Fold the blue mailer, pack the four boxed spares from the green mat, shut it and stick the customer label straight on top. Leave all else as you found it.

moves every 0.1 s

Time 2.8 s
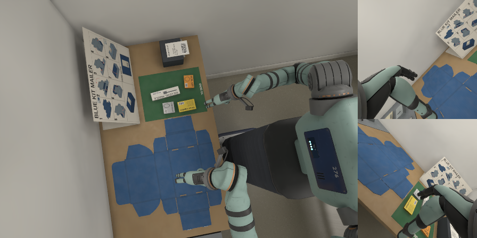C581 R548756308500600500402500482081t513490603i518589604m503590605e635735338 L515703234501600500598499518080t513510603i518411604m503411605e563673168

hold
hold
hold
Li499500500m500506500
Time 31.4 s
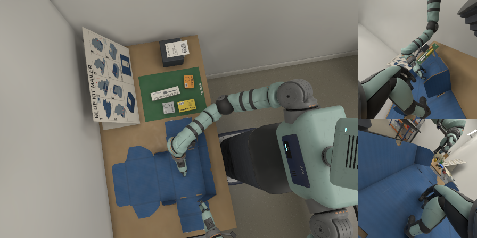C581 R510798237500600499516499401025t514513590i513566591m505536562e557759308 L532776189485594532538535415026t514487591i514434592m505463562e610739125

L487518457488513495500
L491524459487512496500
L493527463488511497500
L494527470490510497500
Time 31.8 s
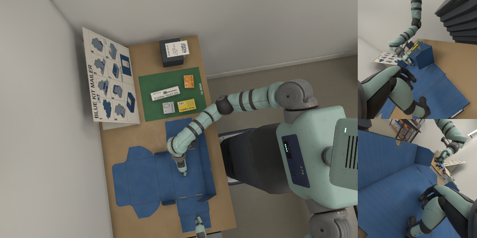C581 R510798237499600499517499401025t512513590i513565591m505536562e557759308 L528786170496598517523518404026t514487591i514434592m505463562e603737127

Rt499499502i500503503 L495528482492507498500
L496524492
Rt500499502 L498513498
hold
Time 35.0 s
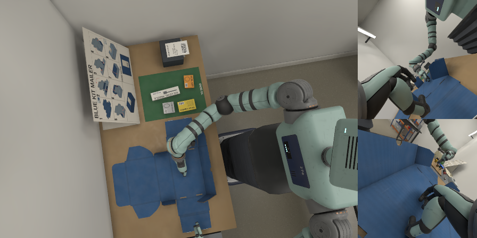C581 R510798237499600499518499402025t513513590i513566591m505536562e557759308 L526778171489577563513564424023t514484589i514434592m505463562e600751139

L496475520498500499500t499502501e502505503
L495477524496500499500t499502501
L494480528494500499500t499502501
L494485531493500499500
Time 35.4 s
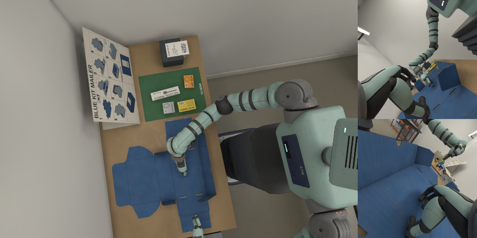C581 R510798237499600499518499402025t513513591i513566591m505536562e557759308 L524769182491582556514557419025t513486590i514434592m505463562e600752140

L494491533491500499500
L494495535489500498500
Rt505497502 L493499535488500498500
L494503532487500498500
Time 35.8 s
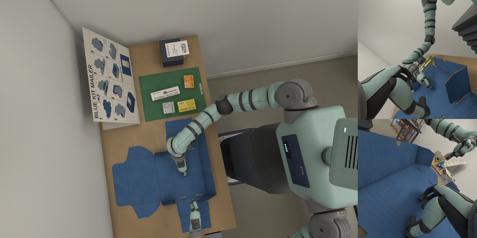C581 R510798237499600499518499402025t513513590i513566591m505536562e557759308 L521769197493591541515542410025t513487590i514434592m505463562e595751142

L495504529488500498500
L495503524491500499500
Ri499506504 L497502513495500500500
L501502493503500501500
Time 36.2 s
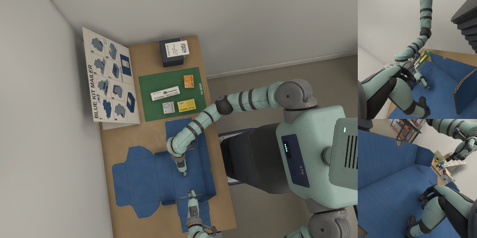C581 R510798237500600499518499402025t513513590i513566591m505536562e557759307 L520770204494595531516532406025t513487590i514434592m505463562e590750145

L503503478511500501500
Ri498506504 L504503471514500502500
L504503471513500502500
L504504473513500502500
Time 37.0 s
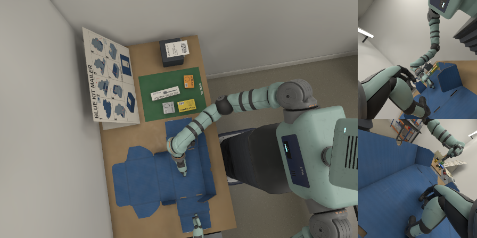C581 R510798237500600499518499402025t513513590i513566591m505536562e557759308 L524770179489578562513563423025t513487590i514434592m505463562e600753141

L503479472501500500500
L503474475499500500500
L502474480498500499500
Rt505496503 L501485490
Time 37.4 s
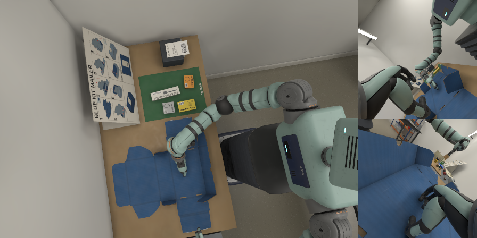C581 R510798237499600499518499402025t513513590i513566591m505536562e557759308 L526760169489579561514562423025t513487590i514434592m505463562e601747134

hold
L499499501
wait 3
L500500502
Ri497508504
hold
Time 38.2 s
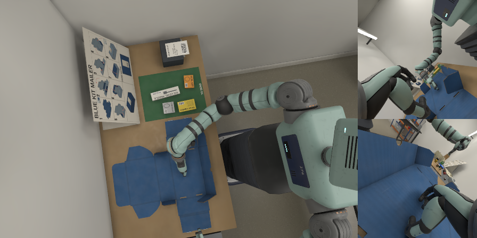C581 R510798237499600499518499402025t513513590i513566591m505536562e557759308 L526760169490579561514562423025t513487590i514434592m505463562e602746134

hold
L500516495493500499500
L500533489487500498500
L501537487485501498500
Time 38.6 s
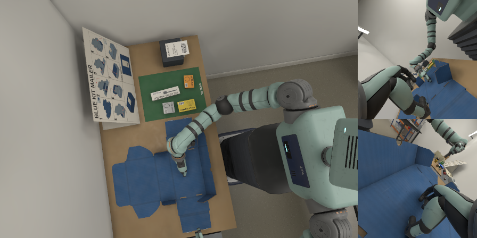C581 R510798237499600499518499402025t513513590i513566591m505536562e557759308 L527769166491586551514552416025t513487590i514434592m505463562e602746134

L501535489485501498500
L499532495485500497500
L499529501485499497500
L499526504485500498500
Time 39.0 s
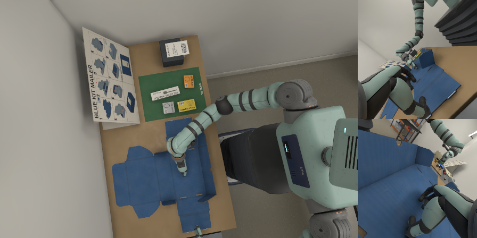C581 R510798237499600499518499402025t513513590i513566591m505536562e557759308 L527784163495595531516531406025t513487590i514434592m505463562e601747135

L498525505485500498500
L498525506486500498500
L498523506487500498500
L499513504492500499500
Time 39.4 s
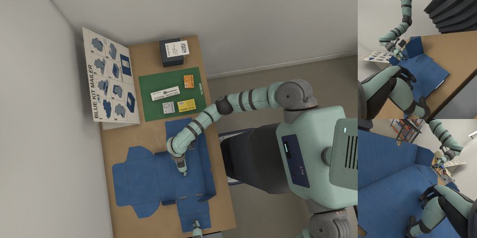C581 R510798237499600499518499402025t513513590i513566591m505536562e557759308 L527795165498599511516511402025t513487590i514434592m505463562e600749137

L499503502497500500500
Ri498509504
hold
L499500500
L500503500
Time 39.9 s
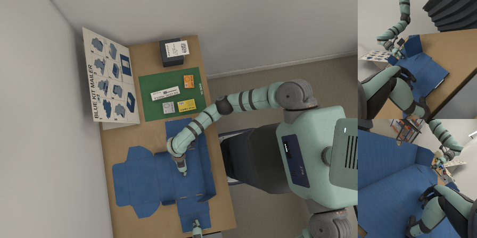C581 R510798237499600499518499402025t513513590i513566591m505536562e557759308 L527795165498599510516510402025t513487590i514434592m505463562e600750138

Rt505495503 L500507501
Ri497509504 L499507501
L499505501
L499502503
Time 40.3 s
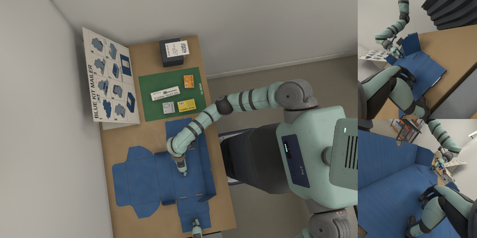C581 R510798237499600499518499402025t513513591i513566591m505536562e557759308 L527798165498599510516510402025t513487590i514434592m505463562e600751139

L499501506
L498501506
L498501505
L499501505
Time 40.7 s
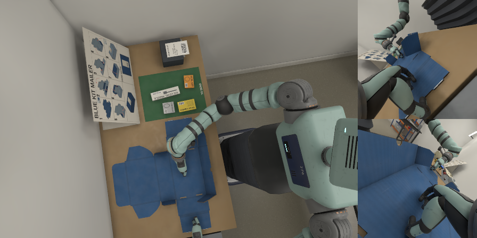C581 R510798237499600499518499402025t513513591i513566591m505536562e557759308 L527798166498600510517510402026t514488591i514434592m505463562e600751139

L499500505501500500500
L499498504504500500500
L499496503507500500500
L499495502510500501500
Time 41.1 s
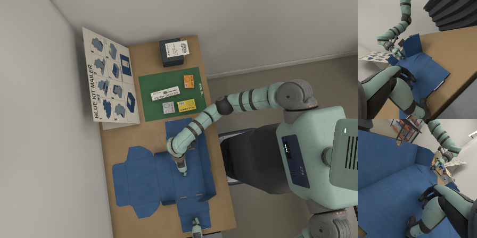C581 R510798237499600499518499402025t513513591i513565591m505536562e557759308 L527797167498599515517515403027t513489591i514434592m505463562e600751139

L499494502512500502500t500497499
L499493501514500502500
Rt505495502 L499492501516500503500
Ri497510503 L499492501516500503500t499496499
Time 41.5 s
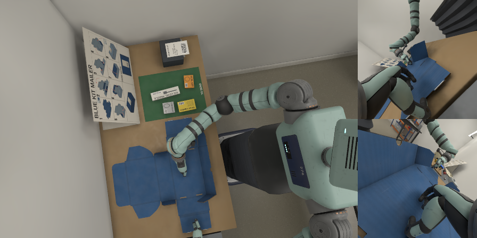C581 R510798237499600499518499402025t513513591i513565591m505536562e557759308 L526795167494594535516535408028t514489591i514434592m505463562e600753140

L499491501516500502500t500496498
L499488502515500502500t500495498
Ri497511503 L499486503514500502500
L499484503513500502500
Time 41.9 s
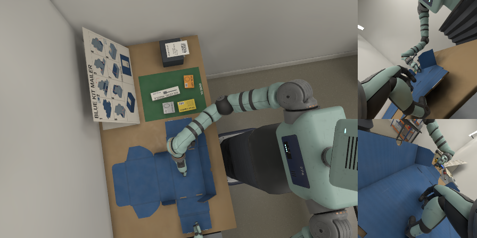C581 R510798237499600499518499402025t513513591i513566591m505536562e557759308 L526789167491583554514555418025t513486590i514434592m505463562e599753141

Rt505495502 L499481505512500502500e498503505
L498479509e501505505
L497477513t501500500e503504501
L497476516
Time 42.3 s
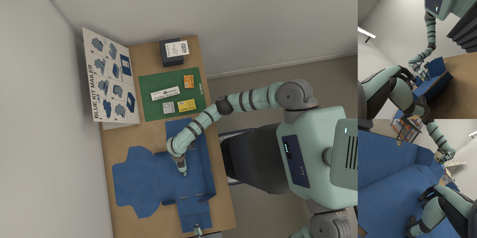C581 R510798237499600499518499402025t513513591i513566591m505536562e557759308 L526780170489577562513563424023t514485589i514434592m505463562e599754142

L496475520499500499500t500501501
L495476525496500499500t500501501
L495479529495500499500t500501501
L494484532494500499500t499501501
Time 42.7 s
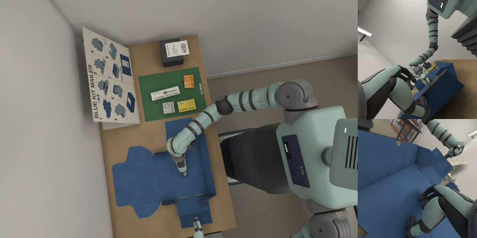C581 R510798237499600499518499402025t513513591i513566591m505536562e557759308 L524770179490581558514559420025t514486590i514434592m505463562e600754142

L493490534492500499500t499501500
L493495535489500498500
L494499535488500498500
Rt505494501 L494502533487500498500
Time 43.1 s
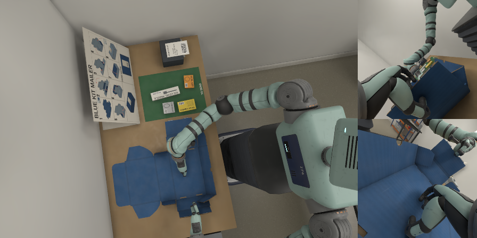C581 R510798237499600499518499402025t513514591i513566591m505536562e557759308 L522768194493589544515545412026t513488590i514434592m505463562e595753144

L494505531487500498500
L495507526490500498500
L496505518495500499500m500502502
L499503499503500501500t500498500
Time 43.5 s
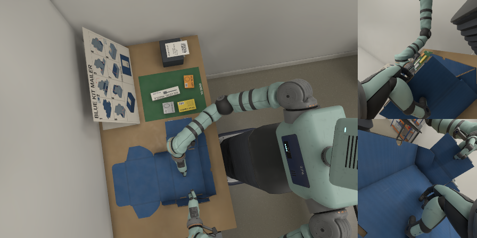C581 R510798237499600499518499402025t513514591i513566591m505536562e557759307 L520770204495595530516530406027t513488591i514434592m505463562e590751147

Ri497510504 L503504480510500502500
Rt504493501 L504504472514500502500
Ri497509504 L504503471514500502500
L504504472513500502500t500498499
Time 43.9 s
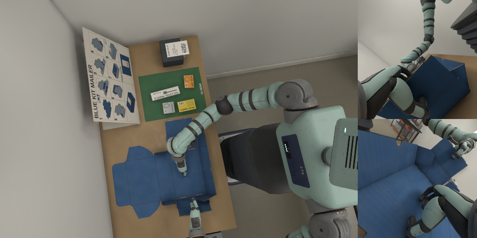C581 R510798237499600499518499402025t513513591i513566592m505536562e557759308 L522771194492588546515547413025t513487591i514434592m505464563e596755145

L503503473513500501500
L503500472511500501500t500499500m500499499
Rt504493500 L504496470509500501500t500501501
L504488470506500501500
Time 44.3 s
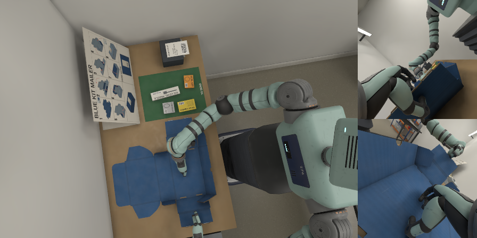C581 R510798237499600499518499402025t513513591i513566592m505536562e557759308 L524771183490580560513560421024t513486590i514434592m505464562e600755142

L503480472t500501500
Rt505493500 L503474475499500499500
Ri497510503 L502472479497500499500
L501482488
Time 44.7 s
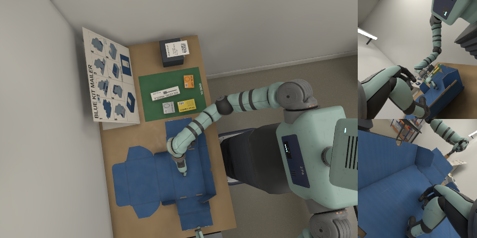C581 R510798237499600499518499402025t513513591i513565592m505536562e557759307 L526762171489578561513562423025t513487590i514434592m505463562e601748136

Rt505494499
hold
hold
hold
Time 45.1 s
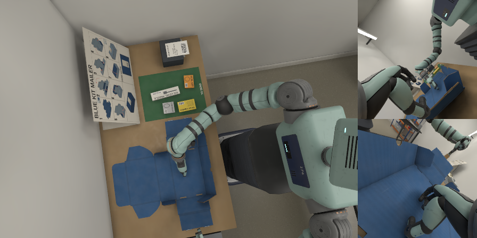C581 R510798237499600499518499402027t514511590i513566591m505536562e557759308 L526759169489579561513561422025t513487590i514434592m505463562e601747135

Ri498510503
Lt501502503i499498504m500500504
Lt501507510i500490511m499499518
Lt501515513i502482512m498482535
Lt501520509i503481507m499454537
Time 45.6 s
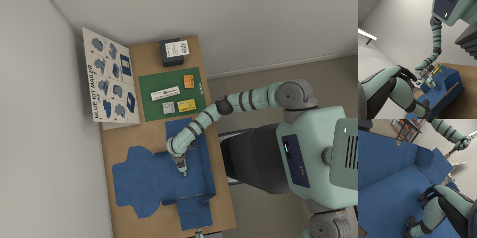C581 R510798237499600499518499402027t514511590i513566591m505536562e557759308 L526759169489579561513561422040t514494600i513422603m504461582e601747135

Lt501516503i504489502m499455523
Lt499509500i503496500m500467507
Lm500484500
hold
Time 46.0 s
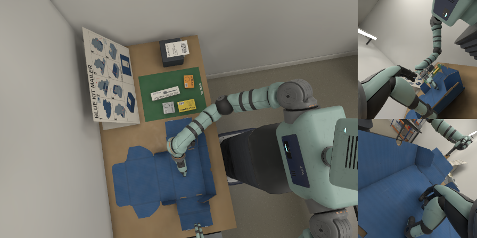C581 R510798237499600499518499402027t514511590i513566591m505536562e557759308 L526759169489579561513561422080t514510603i517411604m503414606e601747135

R501511503t502498500i499505502 L498498503499500499500t499497501i500503501m500503500
R500497505t500501500i500499500 L493494515493500499500t499491501i500508501m500510499
R500482507t500505500i501495499m500500498 L489489529486500498500t499486501i500511501m500511500
R500468508500502500500t499508499i501490497m500500497 L488487536482500497500t500487500i500512500m500511500
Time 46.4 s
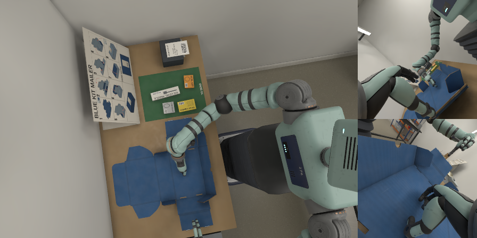C581 R509795238500600500517500402026t514512590i513565591m505536562e556758309 L523758175492585552515552416069t513502605i517419606m503420605e598746135

R503464510499503500500t499500500i500501500m500500501 L490488538482500498500t500490500i500511500m500512500
R508470513497505500500 L491494541485500498500t500490500i500511500m500511500e476493514
R511477516495508500500i499505501 L491502544488500498500t500494500i500503500m500501500
R513481519494510500500t500499500 L490509547489500499500t501484498i500508499m500503499
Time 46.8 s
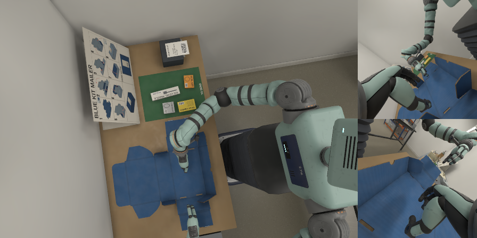C581 R512782244499600496509496400025t513513590i513565591m505536563e557757318 L518756192496595530516530406045t513489605i517431606m503432605e588742140

R513483520494511499500e517510524 L489513549490500499500t500498500i500503500m500502500
R514484520493511499500e519510522 L490514549491500499500t500492499i500507499m500506499
R515485520493511500500e521509523 L491515548491500499500t499505500i500499500m500502500
R517489520493510500500e524510521 L492518546491500499500
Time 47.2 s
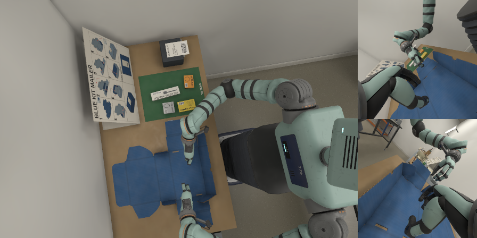C581 R517775252498599486492486401025t513513590i513566591m505536563e565761330 L513763213498599515516515403033t513482604i517437605m503435605e578742152

R519494518493510500500e529513518 L493522543492499499500
R523501515492510501500e537517515 L494530536493499499500
R526507513492510502500e545520511 L496538529494500500500
R527509513492509503500e550519507 L498541520496500500500
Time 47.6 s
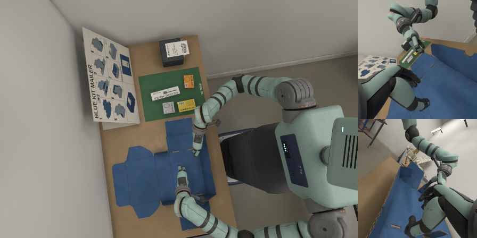C581 R527775259493597475477474406025t513513590i513566591m505536563e582769337 L509777229500600504517504401040t512487604i517434605m503435605e572745166

R527509512492509503500e553516504 L499539512498500500500
R527509512492509502500e556513501 L501534506
R526510512491509502500 L502527501
R521511509491507503500 L502519499
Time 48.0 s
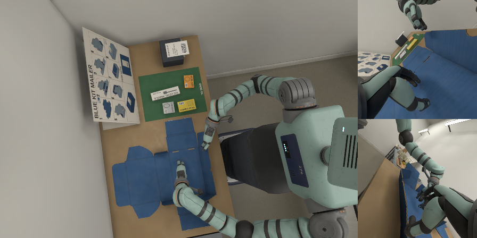C581 R538780265485592464465461415025t513513590i513566591m505536563e607774338 L509792233500600502516502401040t512487604i517434605m503435605e573749173

R513512507491505504500 L501513499
R502514504489503504500 L500510499
R494515501489501504500 L501512498
R493510500494501503500 Lt500499501
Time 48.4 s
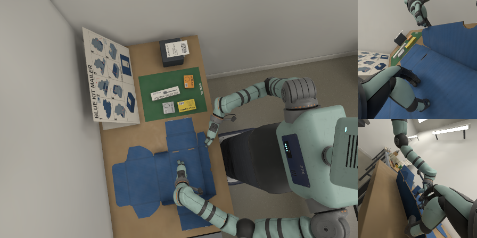C581 R540785267477584450464445424025t513513590i513566591m505536563e620775335 L509795233500600502517502401041t512488604i517434605m503435605e573750174

L500512498
R498500499500500500500 Li501500501m500499501
hold
Lt501498502m500498501
Lt501498501
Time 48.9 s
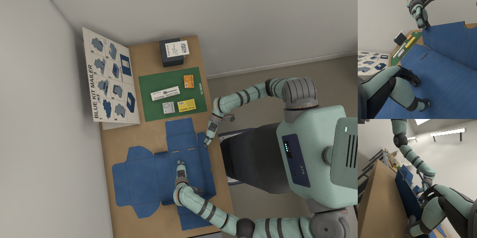C581 R539786267476583449464444425025t513513590i513566591m505536563e621776334 L509794233500600501517501401040t513488604i518435606m504435605e573750174

L501513498
R497499499 Lt500498501
R496499498 Lt500497501
hold
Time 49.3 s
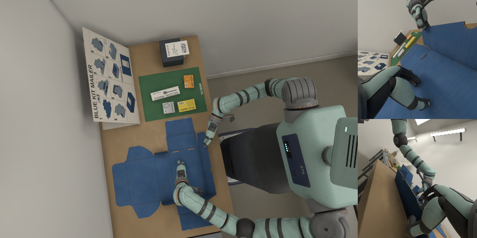C581 R539786266476583449465444425025t513513590i513566591m505536563e620776334 L509794233500600501517501401040t513488605i518435606m504435605e573750174

Lm500498500
Lt500497500i500499500
hold
R496499501499500500500
R489497503498500501500 Lt500497499
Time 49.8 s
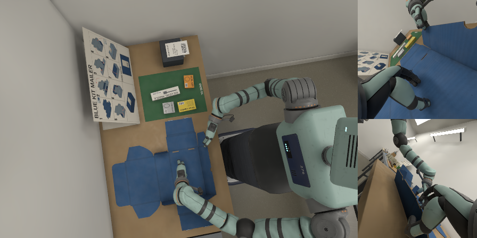C581 R538786267476582449465443426025t513513590i513566591m505536563e620776334 L509794233500600501517501401041t513488605i518435606m504433605e573750174

R483494503498499501500
R481491500498497501500 Li501499499
R481489497499495500500e473500503 Lt501496500m499500500
R482489493500493500500e469499501
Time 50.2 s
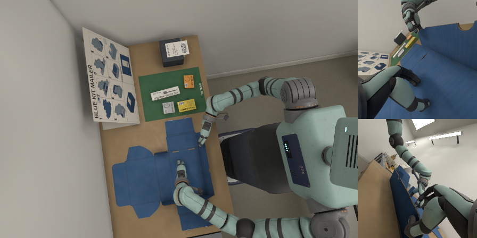C581 R531783267477581445469441426025t513513590i513566591m505536563e611776336 L509795233500600501517501401042t512488604i518434605m503433605e573750174

R482490488500492500500 Li500501500
R485490484500491500500 Lt501491500i499505500m500502500
R490492480500489500500 Lt501486499i499509500m500504500
R495494478500487500500 Lt501483498i499510499m501505500
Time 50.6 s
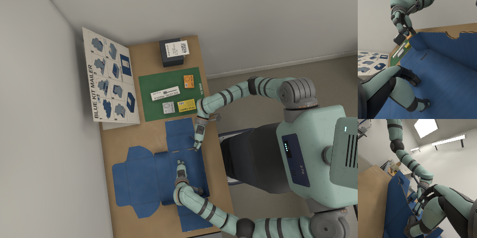C581 R526779260485581443480441422026t514512591i513566591m505536563e597774335 L509795233500600501517501401041t512488604i518435605m503435605e573750174

R501496477500487500500 Lt501484498
R507498476500487500500 Lt501487499i500506500
R512500478500487500500 Lt501492499i500499500m500499500
R516503481500489499500 Lt500494500i500496501
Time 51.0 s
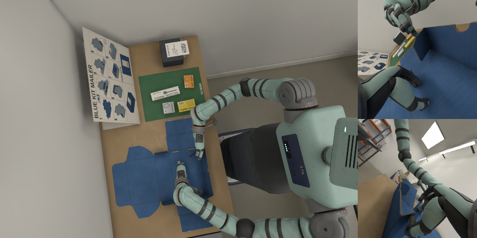C581 R529778250497581441497441419026t513513590i513566591m505536563e588773333 L509795232500600500517501401034t513486604i518443604m504437604e573750174

R516506485500491499500 Lt500496501i500495501
R515507490500493500500e503504493 Lt500497501i500494501m499499501
R509505495500496500500 Lt500498501
R497498502500502500500 Li500494501m500498501
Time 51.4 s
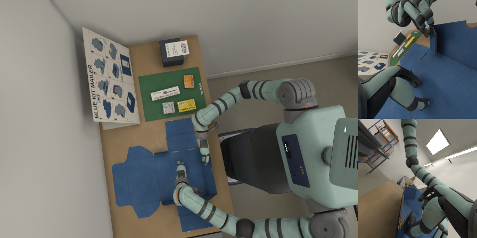C581 R536781246503581441505441419025t513513590i513566591m505536563e588774330 L509795232500600500517500401035t513487604i517441604m503437605e573750174

R489493510500506500500 Lt500499501
R487491515500509499500
R489491518501511499500t501500500
R495491520504511500500 Lt500499500
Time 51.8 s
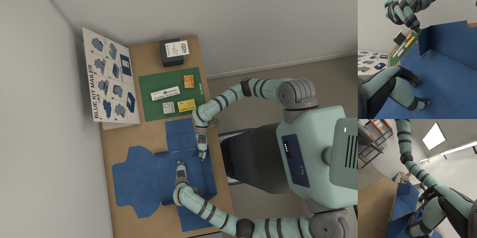C581 R531777252496581442494442419025t513513590i513566591m505536563e590773334 L509794233500600501517501401036t513487604i517439605m504437605e573750174

R501491519506511499500
R506490515509510498500
R502492515511505498500 L501512499501500500500
R484498520510498499500e479485515
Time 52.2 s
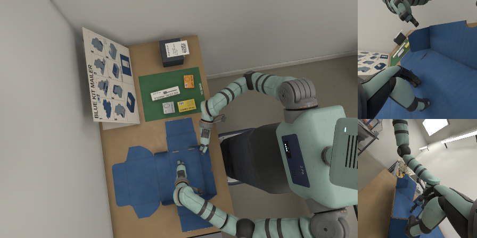C581 R533774260490588454482453413025t514513590i513566591m505536563e592770342 L509795233500600501517501401036t513487604i517439605m504437605e573750174

R468503525509492499500e467480511 Lt500499501
R462504528509490498500e462477509
R464506528510491498500
R469510528510491499500 Li500495501
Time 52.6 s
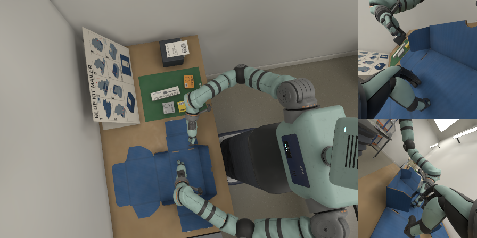C581 R518776272498594466493466406025t514513590i513566591m505536563e577760346 L509795233500600501517501401036t513487604i517440605m504437605e573750174

R474515530511490500500
R479520531511489501500
R483523530511489501500
R485523527511491501500
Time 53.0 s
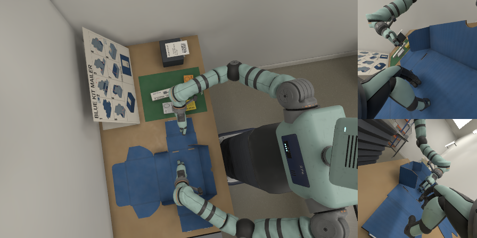C581 R509785286501598481510481402025t514513590i513566591m505536563e568753347 L509795233500600501517501401036t513487604i517440605m504437605e573750174

R488523521508493500500
R492523511505496500500
R495519504
R498510501
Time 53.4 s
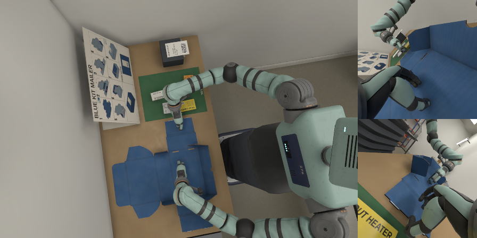C581 R505795293502599489516489402025t514513590i513566591m505536563e565753344 L509795233500600501517501401036t513487604i518440605m504437605e573750174

R499503499501500500500
hold
hold
R499502499
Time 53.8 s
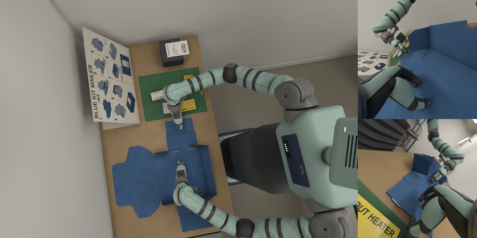C581 R505796292502599490517490402025t514513590i513566591m505536563e565753343 L509795233500600501517501401036t513487604i518440605m504437605e573750174

R499505500
R500506500
R500505499
R499502496
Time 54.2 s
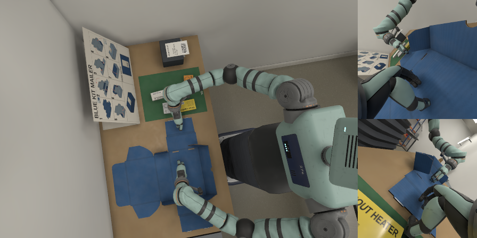C581 R505798292502599490517490402025t514513590i513566591m505536563e565754343 L509795233500600501517501401036t513487604i518440605m504437605e573750174

R499500494
R500500494t499500500
R500500495
R500500496
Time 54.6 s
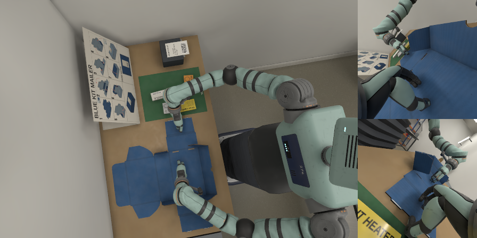C581 R505798290502599490516490402026t513512590i513566591m505536563e565754342 L509795233500600501517501401036t513487604i518440605m504437605e573750174

R500499497499499500500
R500497497497499500500
R499495498494500499500
R499494499490500498500
